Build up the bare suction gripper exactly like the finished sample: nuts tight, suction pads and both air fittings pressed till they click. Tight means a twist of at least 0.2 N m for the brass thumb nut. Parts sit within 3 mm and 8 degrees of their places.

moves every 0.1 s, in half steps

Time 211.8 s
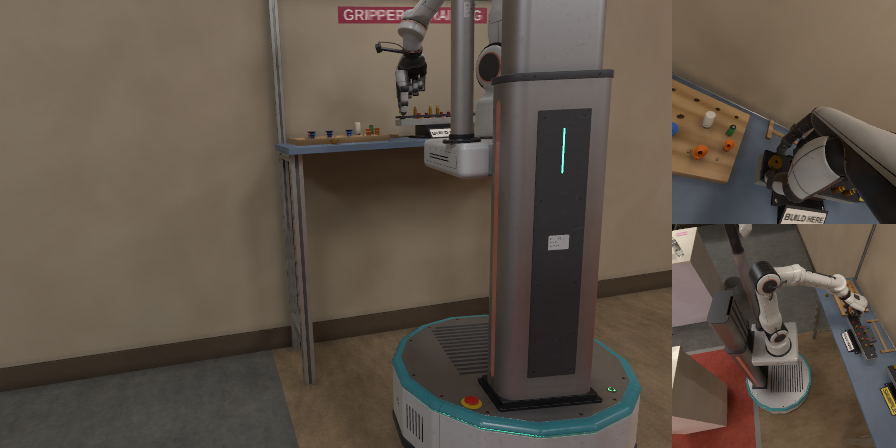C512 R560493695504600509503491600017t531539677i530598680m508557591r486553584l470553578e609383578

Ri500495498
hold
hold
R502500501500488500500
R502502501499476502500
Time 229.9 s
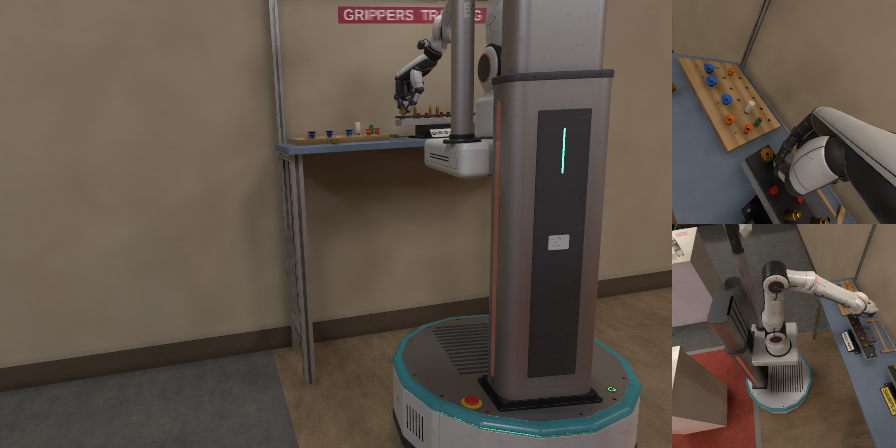C512 R563494702497600503432496574000t529565668i527584676m508557591r486553584l470553578e607384589

R477496501t497500500
R483498482
R483498473
R476498473t506499501
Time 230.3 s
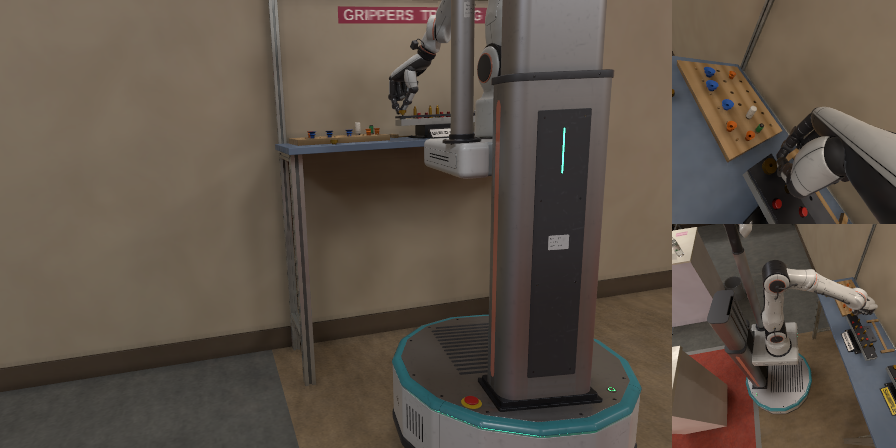C512 R559494701498600504433496574000t521567667i527584676m508557591r486553584l470553578e607384588

R468500479t507498501
R465502481t507497501
R483502468t507495502
R513500462t505497502
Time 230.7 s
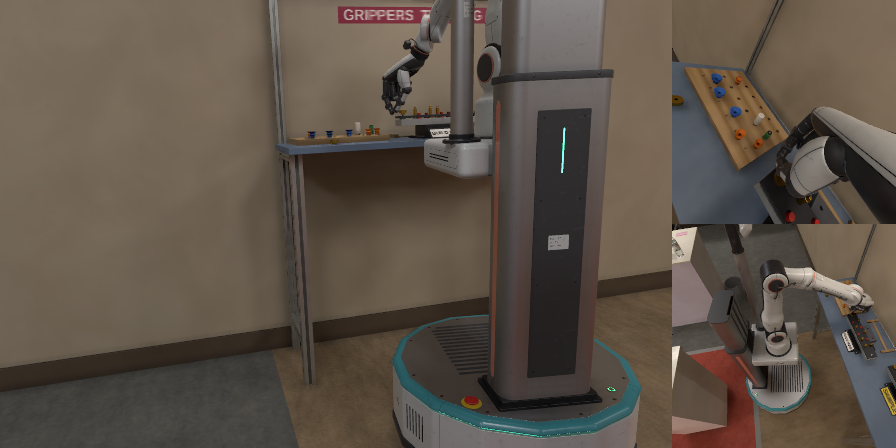C512 R553494697498600503433496574000t526567667i527584676m508557591r486553584l470553578e607384585

R530500464t505498502
R534500475t504498501
R527500496
R524500515t497500500
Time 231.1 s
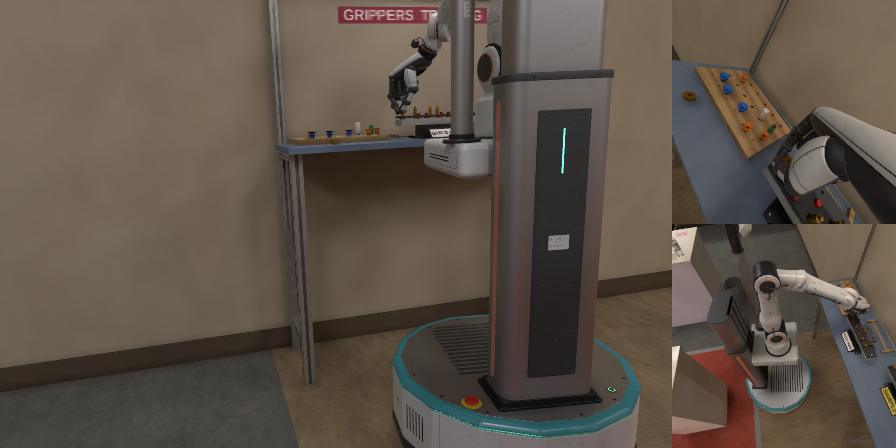C512 R558494691497600504432495574000t532565668i527586676m508557591r486553584l470553578e608383579

R528500528t495501500
R539502530t495501500
R549502524t496501500
R552504521t494500500
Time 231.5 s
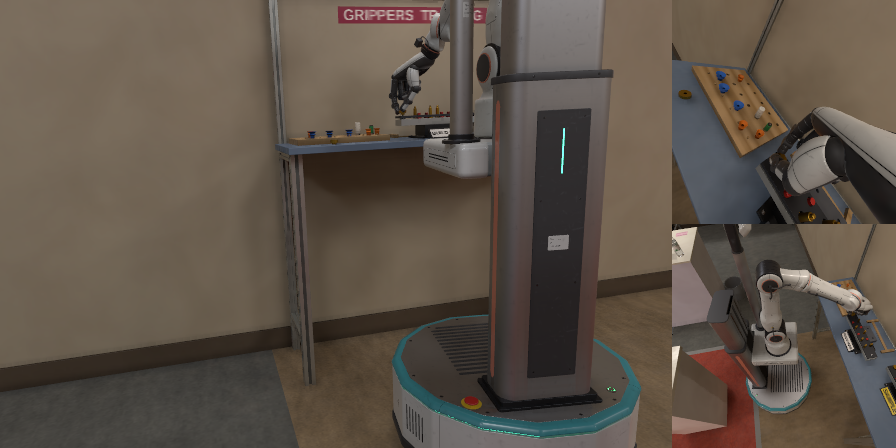C512 R561493695496600503432495573000t539565668i528599679m508557591r486553584l470553578e608383582

R532508529
R494508533t497499500
R472498535t496500500
R469496524
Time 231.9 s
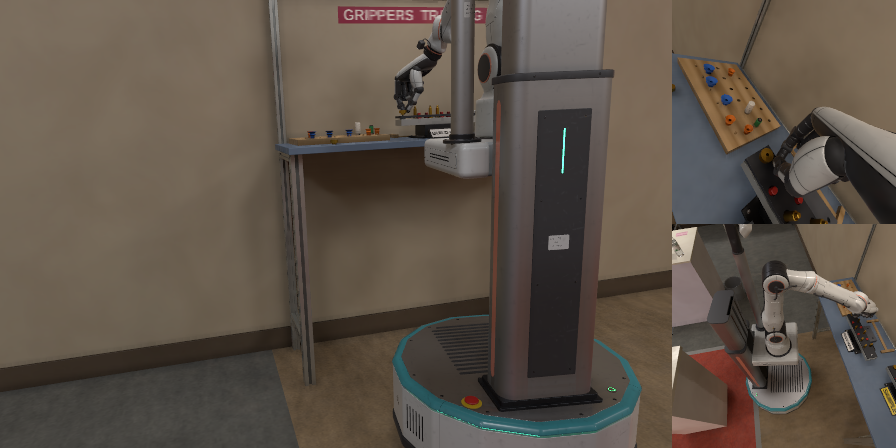C512 R563494702497600503432496574000t529565668i527584676m508557591r486553584l470553578e607384589

R477496501t497500500
R484498483
R485498474
R476498473t505499501
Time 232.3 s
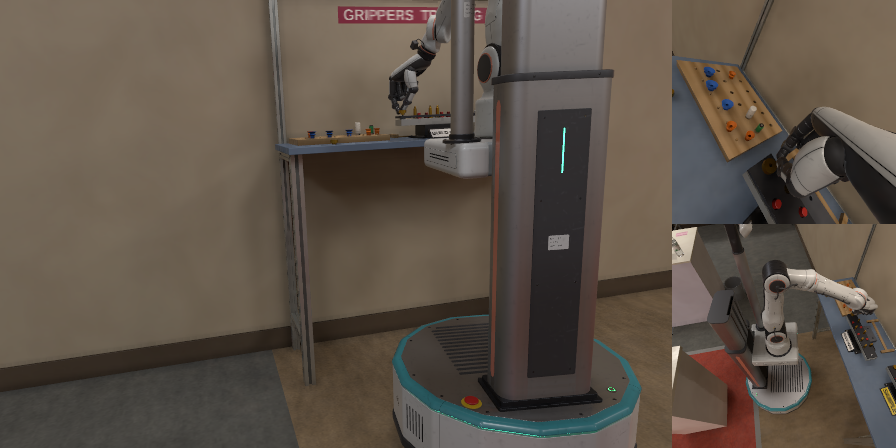C512 R559494701498600504433496574000t522567667i527584676m508557591r486553584l470553578e607384588

R467500478t506498501
R465500481t507498502
R488502476t505498501
R514500465t501500500
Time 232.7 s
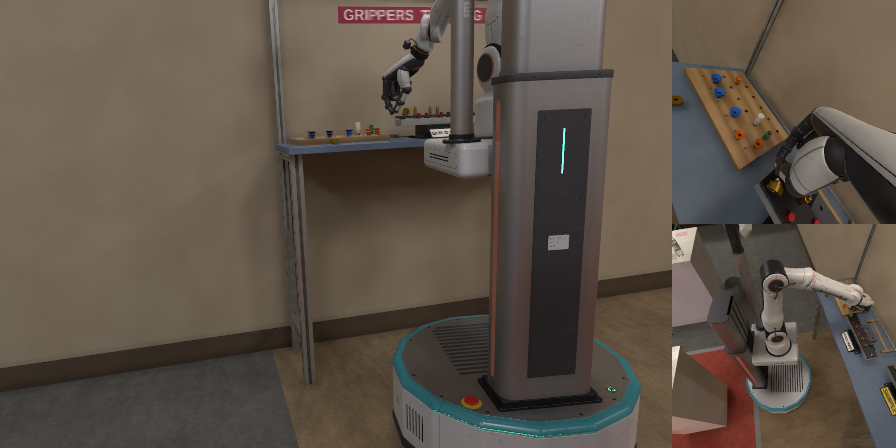C512 R553494697498600503433496574000t527566668i527584676m508557591r486553584l470553578e607384585

R530500464t500500499
R531498476t499500500
R527500496t498500500
R519500515
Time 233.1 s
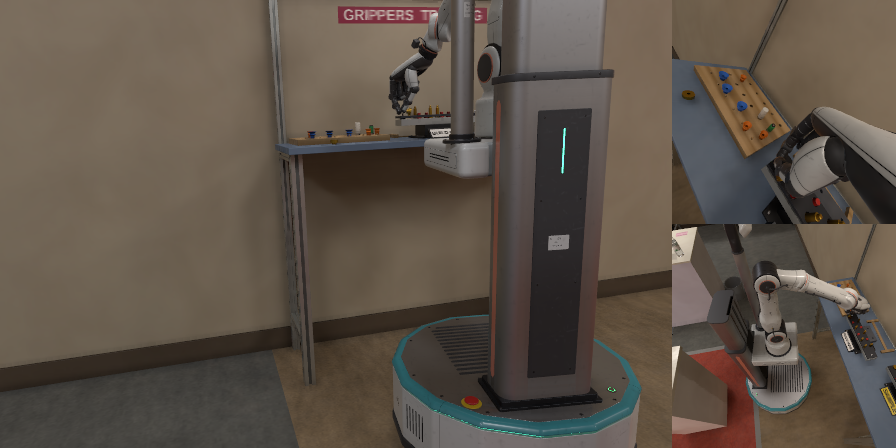C512 R559494692497600504433495574000t527565668i527584676m508557591r486553584l470553578e608383580

R514500521
R511500517
R509500509
hold
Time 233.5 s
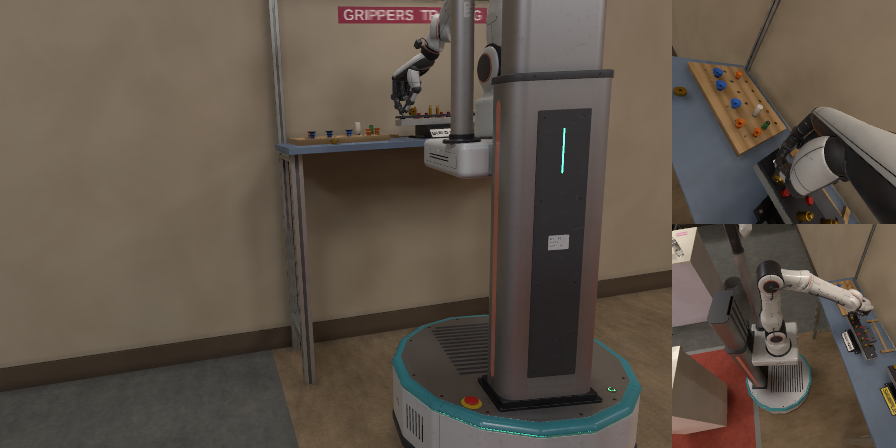C512 R561494696497600503432496574000t527565668i527584676m508557591r486553584l470553578e608383583

hold
hold
Rt501499501
Rt500494503i500507502m500499504
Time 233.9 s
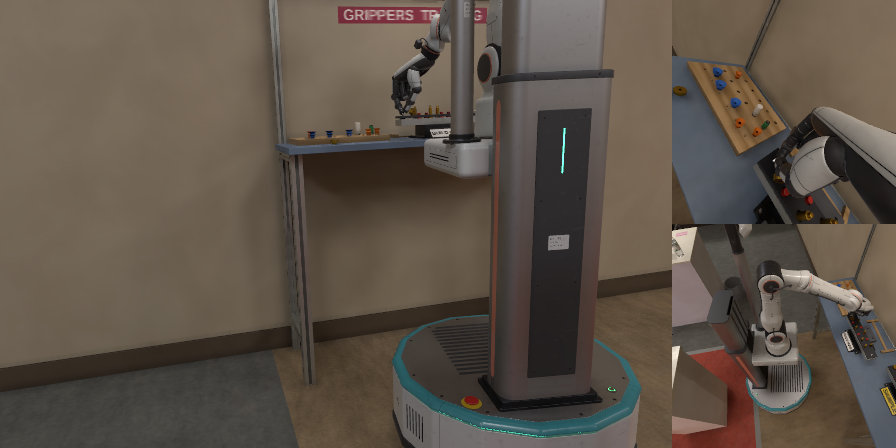C512 R561494696497600503433496574000t527565668i527584676m508557591r486553584l470553578e608383583

Rt498476509i501522505m500499528r499501501
Rt495443511i504547505m500531572r500502505l501501502
Rt495434506i506550501m501576580r500501504l501500502
Rt497443498i506542496m502590555r500502507l500501505
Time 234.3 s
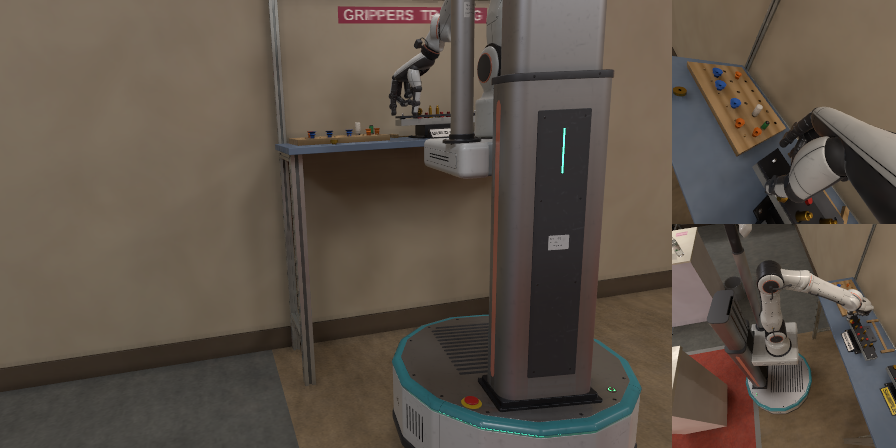C512 R561494696497600503433496574069t523515681i530628682m507582661r486555587l470554579e608383583

Rr500502505l500501504
Rm501528500
Rm500509499r500501502l501501502
Rr499501502
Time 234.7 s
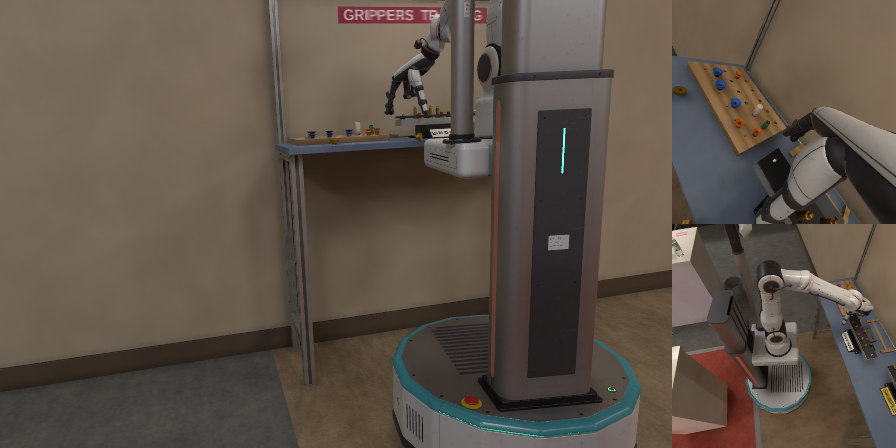C512 R561494696497600503433496574136t522485675i534647678m509648678r486557592l470555584e608383583

R498498499500498500500t500505501i500495500m500494500l500501501
R491498500498492499500t500510501i500490500m500488500
R486498501496488498500t500515501i500490500m500488500
R485496503496486498500t500513500m500488500
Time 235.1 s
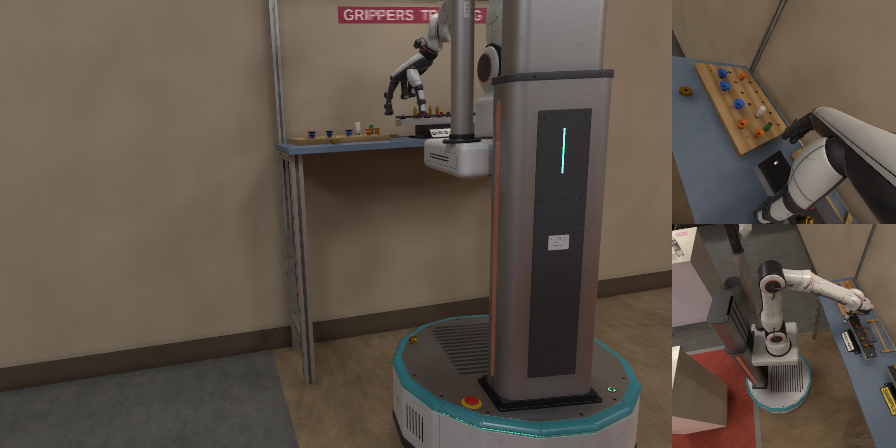C512 R559494696498600502429497570121t522495677i533636679m509638678r486557594l470556585e607384585

R487496502499488497500t499512500i500494499m500488500
Rt499512500i500489500m500488500
Rt500513500i500489500m500488500
Rt500511500i500489500m500488500
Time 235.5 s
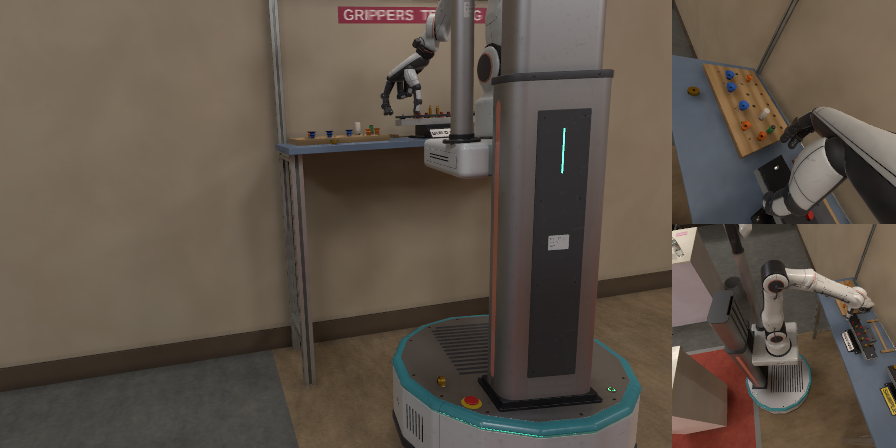C512 R557494696500600501425499566093t521511677i533625678m509624678r486557594l469556585e607384587

Rt500510500i500489500m500488500
Rt500509500i500489500m500488500
Rt500509500i500489500m500488500
Rt500509500i500488500m500488500
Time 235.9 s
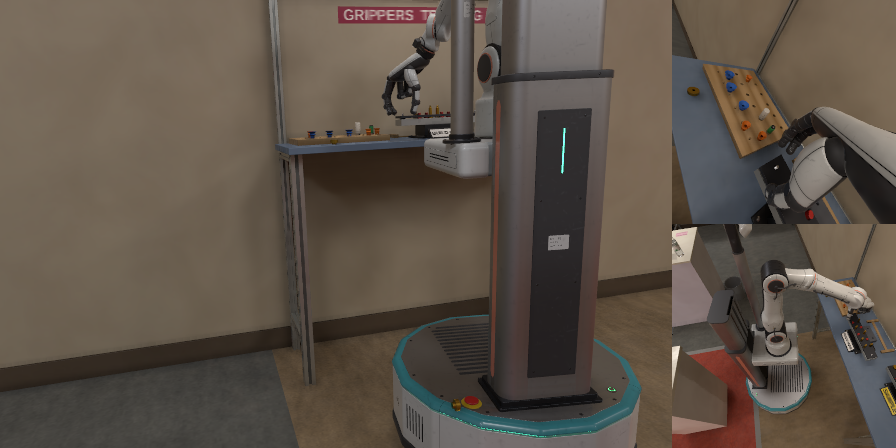C512 R558494696499600501425499566066t521523677i533612678m509608678r486557594l469556585e607384587

Rt500509500i500488500m500488500
Rt500509500i500487500m500488500
Rt500510500i500488500m500494500
Rt500510500i500494500m500495500
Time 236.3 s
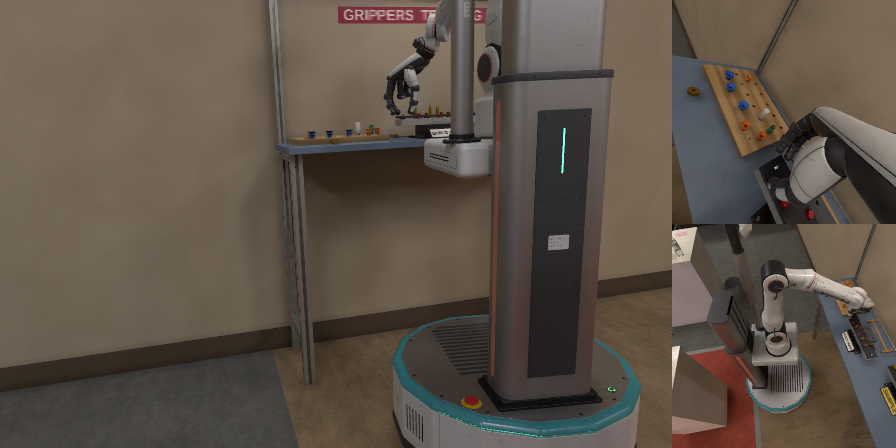C512 R558494696499600501425499566040t521534677i533596678m509594678r486557594l469556585e607384587

Rt500501499i500498499m500498499
Rt500499500i500498500m500498500
Rt500503500
Rt501514497i499494498m500494498r500500498l501500498
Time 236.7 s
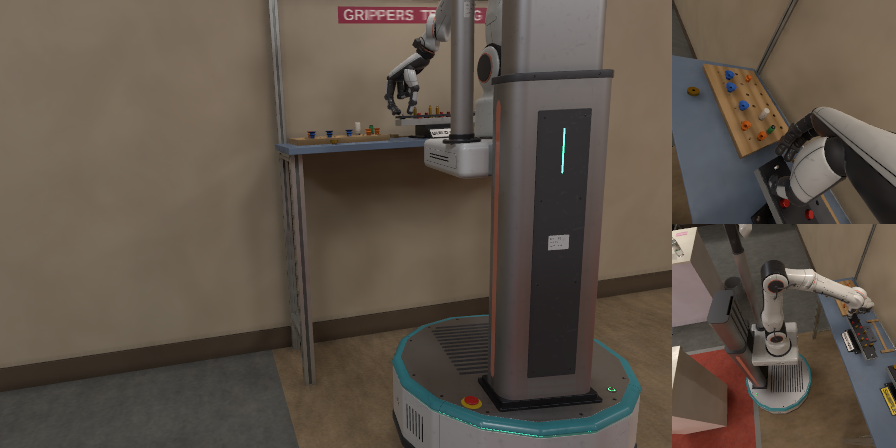C512 R558494696499600501425499566034t521537677i533592678m509592678r486557594l469556585e607384587

Rt500501500i500499500m500499500r501500500l501500500
Rt500500501m500501500r500500501
Rr500500501l500500501
hold
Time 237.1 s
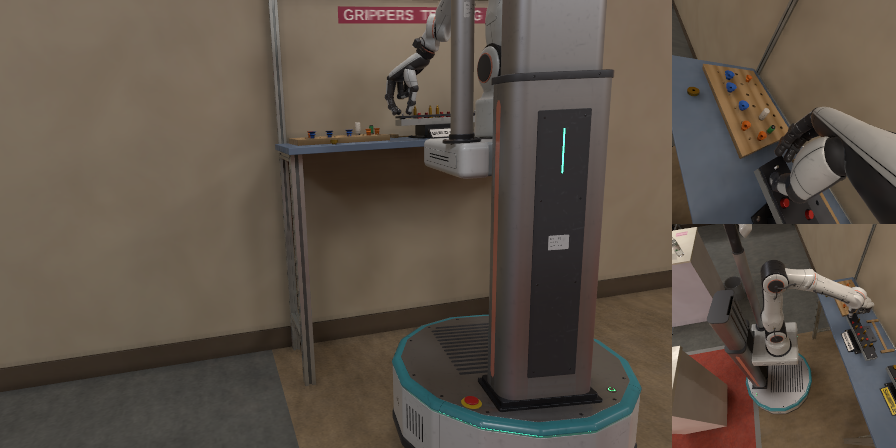C512 R558494696499600501425499566030t521541677i533591678m509591678r486557594l470556585e607384587

Rt500501500
hold
R501502498
R501504498
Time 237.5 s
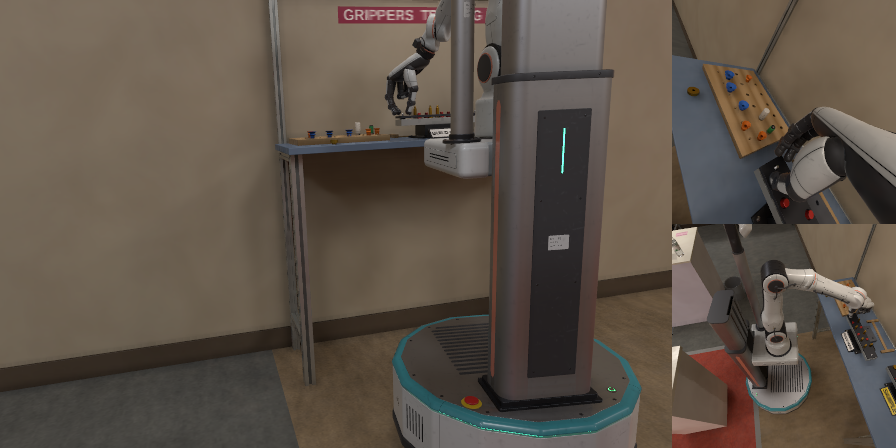C512 R558494696499600501425499566029t521542677i533592678m509592678r486557594l470556585e607384587

R501504498
R501498498
hold
Rt500499500
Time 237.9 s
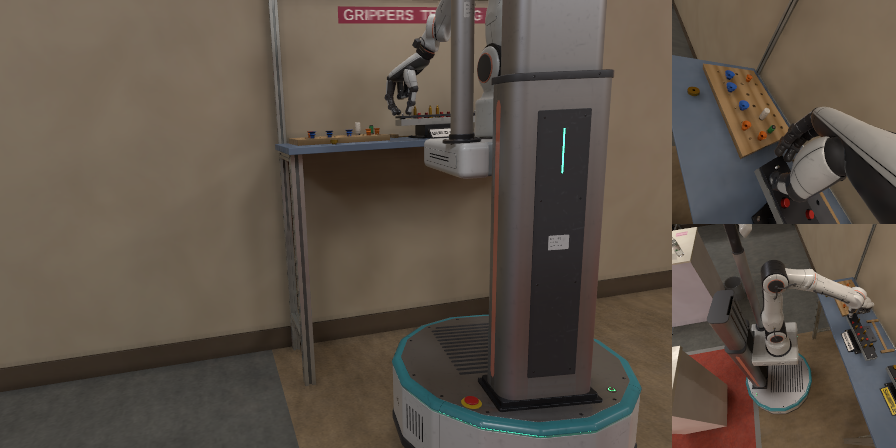C512 R558494696499600501425499566029t521542677i533592678m509592678r486557594l470556585e607384587

hold
hold
hold
hold
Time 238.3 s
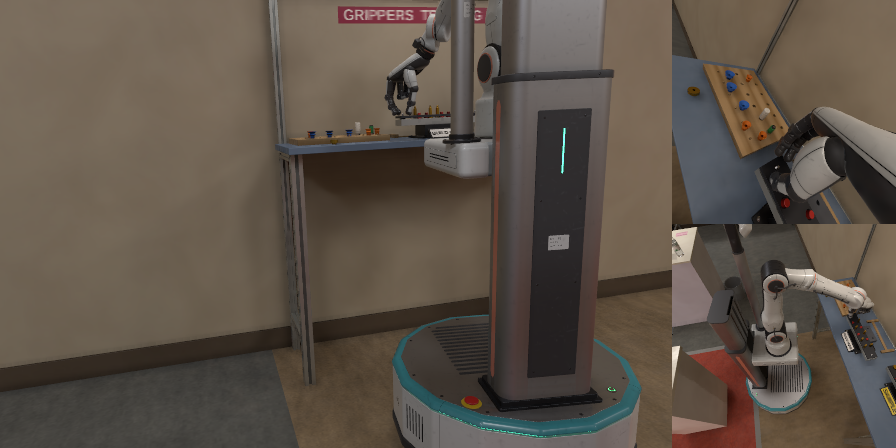C512 R557494696499600501425499566029t521541677i533592678m509592678r486557594l470556585e607384587

R503500499
R503502499
R503504499
R501498498
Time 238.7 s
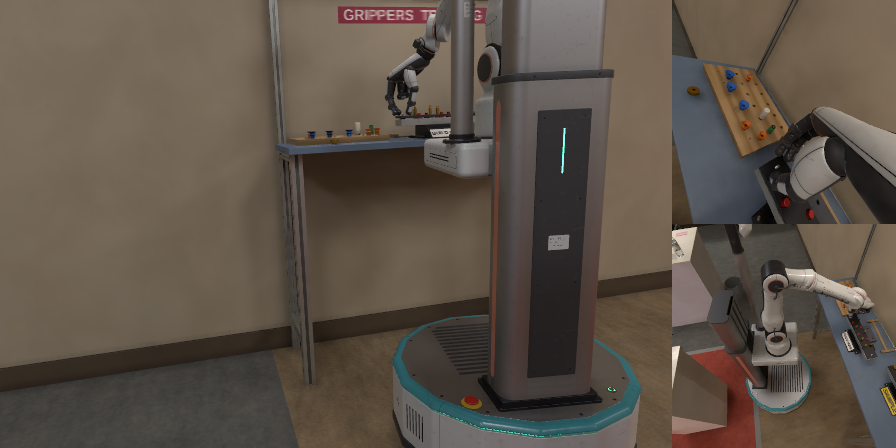C512 R558494696499600501425499566029t522541677i533592678m509592678r486557594l470556585e607384587

hold
hold
hold
hold
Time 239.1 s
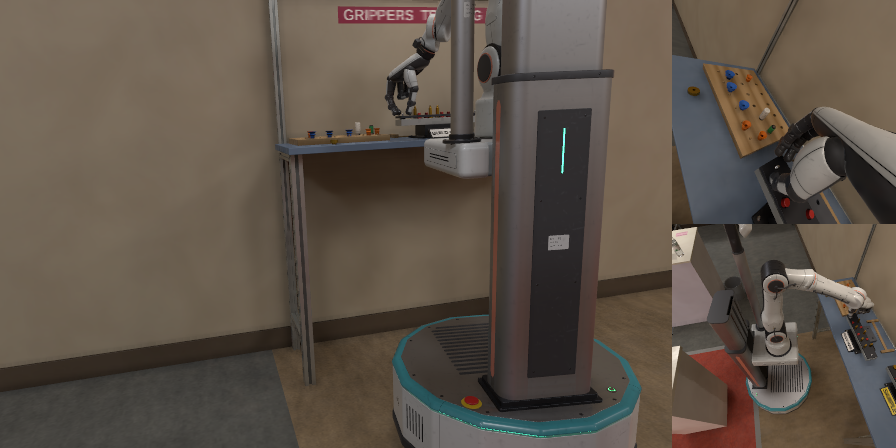C512 R558494696499600501425499566029t521541677i533592678m509592678r486557594l470556585e607384587

hold
hold
R502500501
R502502501
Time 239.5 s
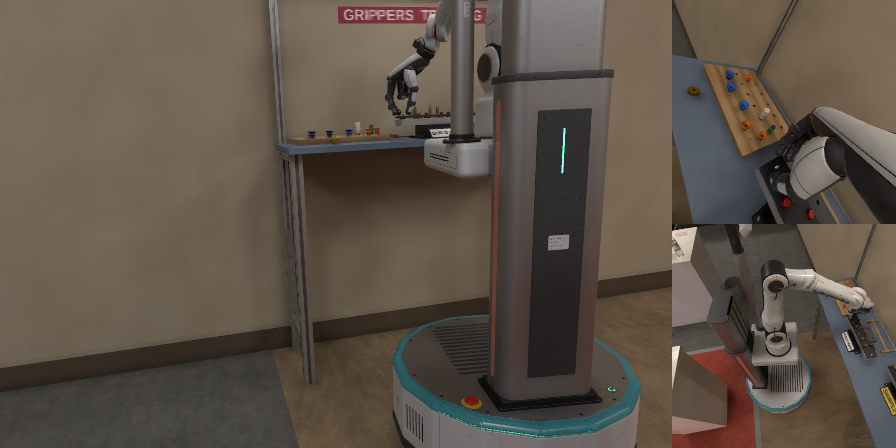C512 R558494696499600501425499566029t521541677i533592678m509592678r486557594l470556585e607384587

R501504498
R501498498
hold
hold
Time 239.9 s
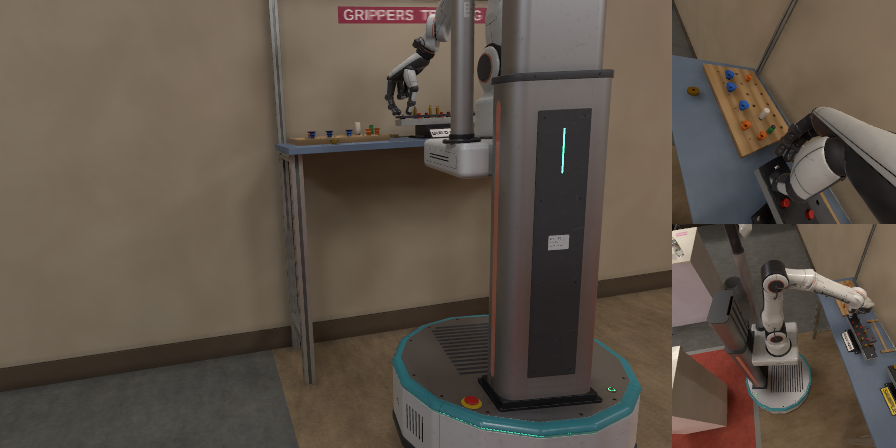C512 R558494696499600501425499566029t521541677i533592678m509592678r486557594l470556585e607384587

hold
hold
hold
Rt500501500i500499500
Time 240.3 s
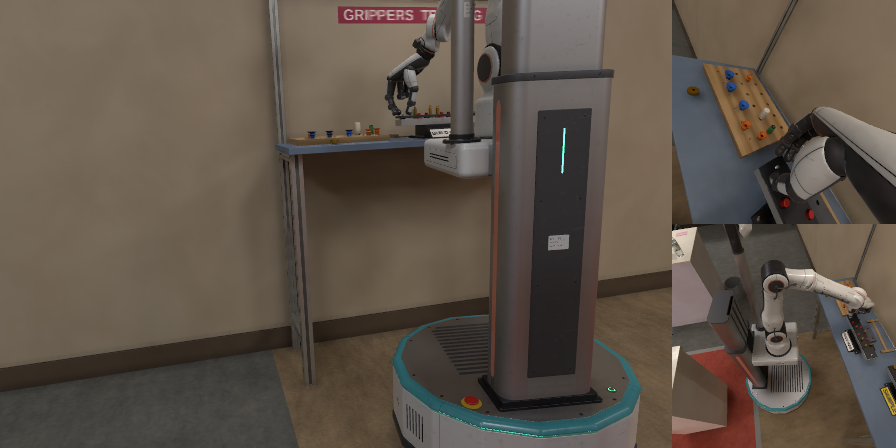C512 R558494696499600501425499566029t521541677i533592678m509592678r486557594l470556585e607384587

R504498497t500506500i500494500m500495500
R505496496
Rt500505500i500494500
Rt500505500i500494500m500495500
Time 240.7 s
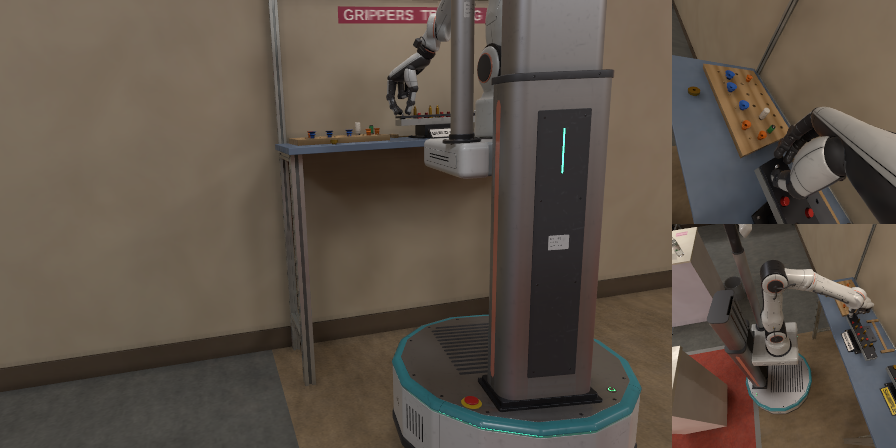C512 R558494696499600501425499566019t521547677i533586678m509587678r486557594l470556585e607384586

Rt500505500i500494500m500495500
R501498498499502502500t500505500i500494500m500495500
R501498498499516502500t500505500i500494500m500495500
R503500499500530500500t500505500i500494500m500495500
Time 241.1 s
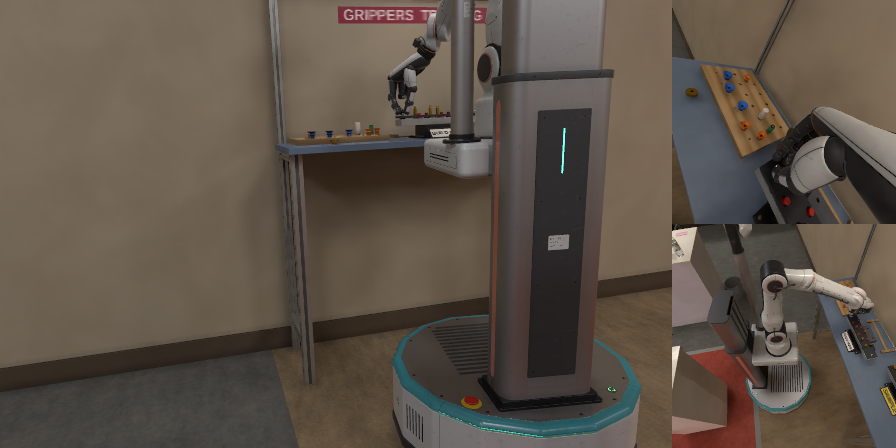C512 R558494696499600501429499570006t522552677i534579679m509581678r486557594l470556585e607384586

R501500498501536498500t500505500i500495500m500495500
R501498498501536498500t500505500m500495500
R500498500503534499500t500502500i500498499m500498500
R500498500503530499500t500506497i499495498m500498498r500500499l501500499
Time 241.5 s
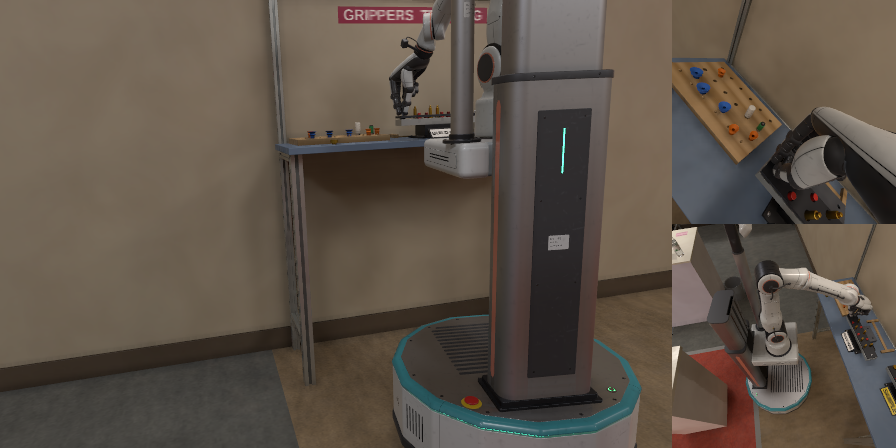C512 R558494696499600501450499586000t522557677i534574678m509575678r486557594l470556585e608383581

R498498499501530498500t500506497r500500498l501500498
R500498500500530500500t500507498i499495499m500498499r500500497l500500497
R500498500500528500500t501505499i500497500r500501496l500501497
R500498500501530498500t501504500i500498500m500500501r500501496l500501497
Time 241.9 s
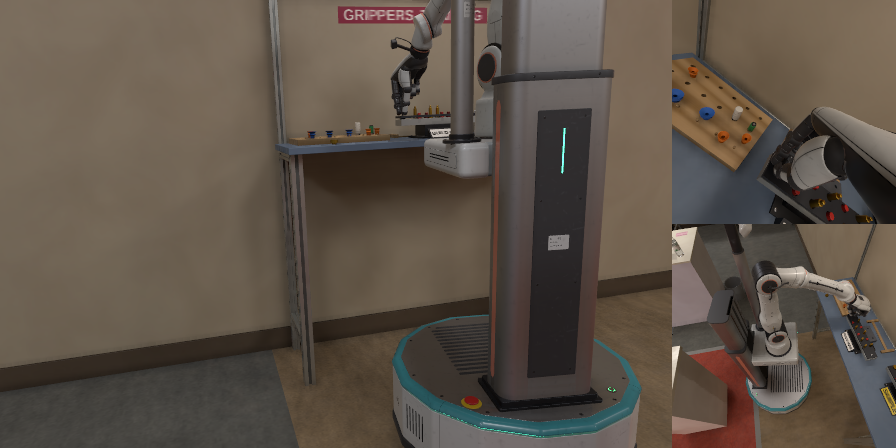C512 R558494696499600501470499595000t521558676i533571678m509574677r486557591l470556582e608383579

R500500500501532498500t501506498i499497499m500499500
R500500500501532498500r500500499
R500500500501536498500t501507498i499497499r500500501l501500500
R502498501501538498500
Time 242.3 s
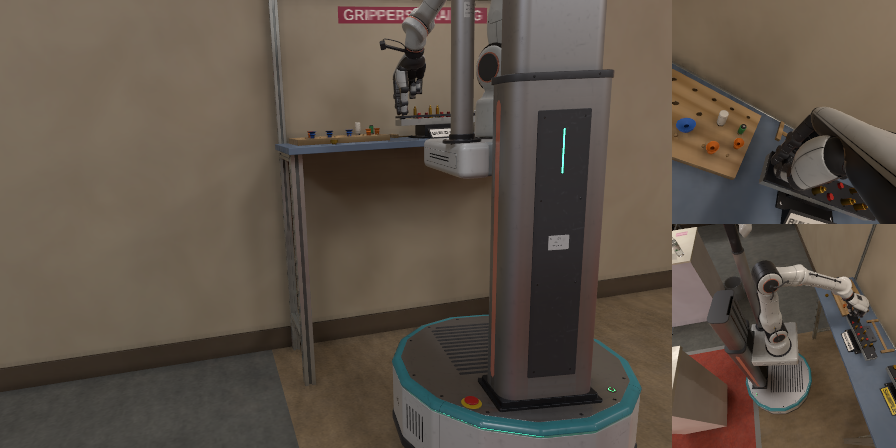C512 R558494696500600501495499600000t520558676i533571678m509574677r486558588l470557580e608383580

R502498501501538498500
R500498500501536498500l500500501
R500500500501538498500t501504499i500498499r500500499l500500499
R502500501499532497500r500500498
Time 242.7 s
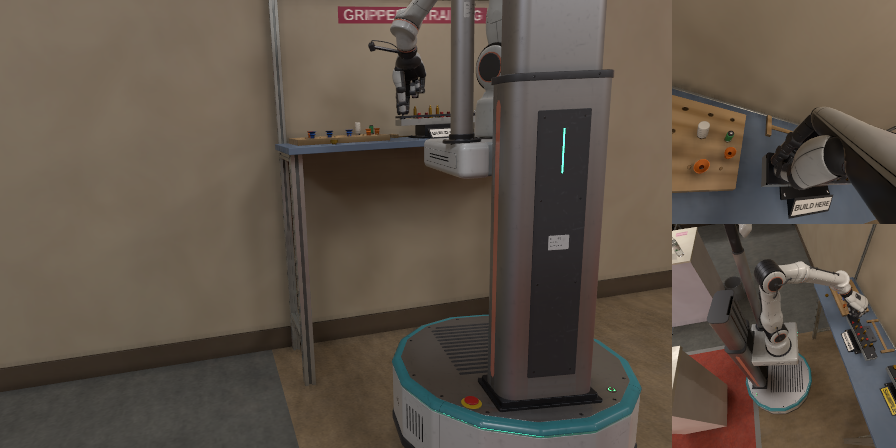C512 R558493696500600502523498597000t520558677i534571678m509574677r486558589l470557581e606384583

Rl500500498
Rt501507498i499497499l501500500
R500498500500500500500r499500501
Rl501500501
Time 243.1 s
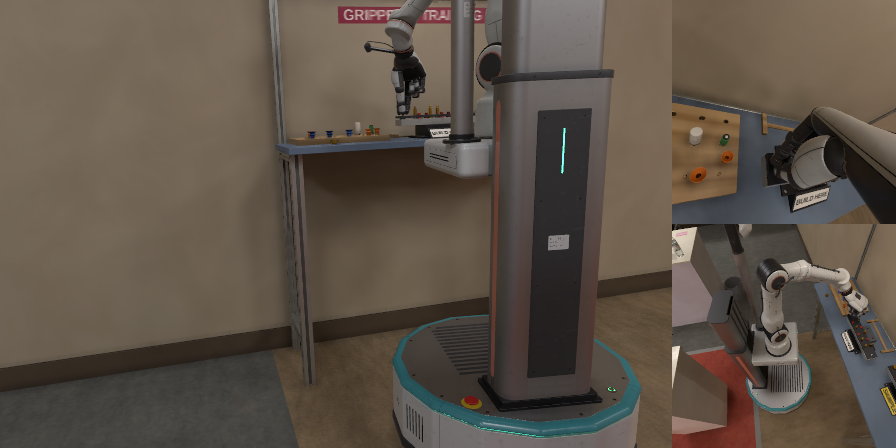C512 R558493696501600502530498595000t520558677i534571678m509574677r486558588l470557579e604384585

R502500501
Rt501505498
Rt501501499i500501500m500503500r500500501l500500501
Rt501491500i501514502m500511501r500500503l500500502
Rt501483500i501517501m500515500l500500502
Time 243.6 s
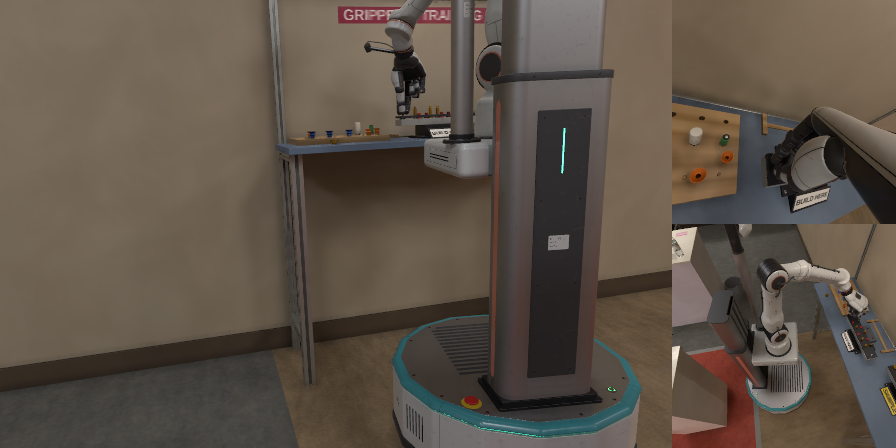C512 R558493696501600502530498595003t521554676i534578679m509581677r486558590l469557581e604384585

Rt501482501i500518501m500516501r500500503l500500502
Rt500488500i499513499r500500503l500500502
Rt500496500i499506499
Rl501499501
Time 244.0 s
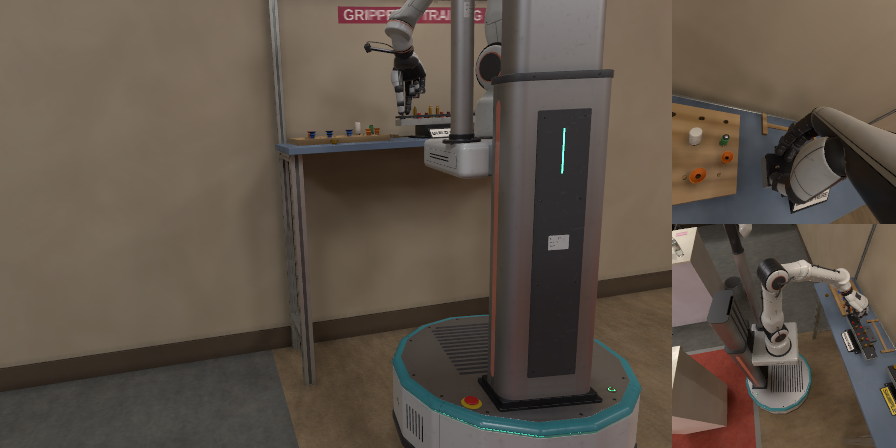C512 R558494696501600502530498595032t521540677i534593678m509593678r486557594l469556584e604384585

Rl501499501
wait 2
R501492498
R501484498
R501474498
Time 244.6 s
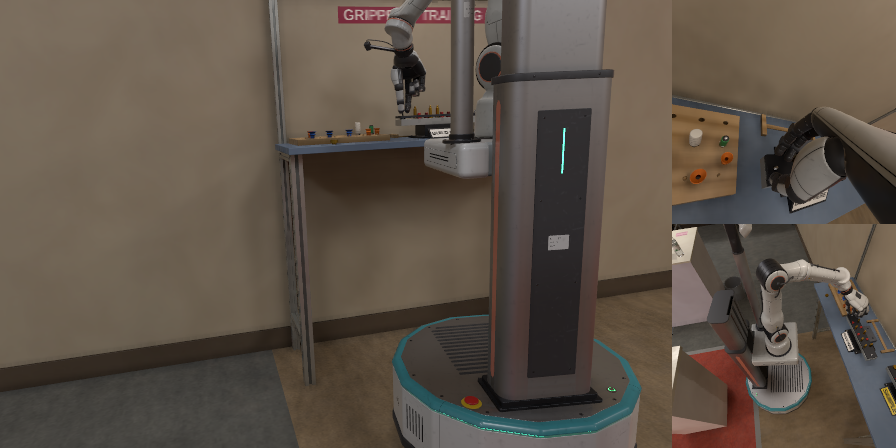C512 R558492696501600502530498595032t521540677i534593678m509593678r486557594l470556584e605384584

R503470499
R503478499
hold
hold
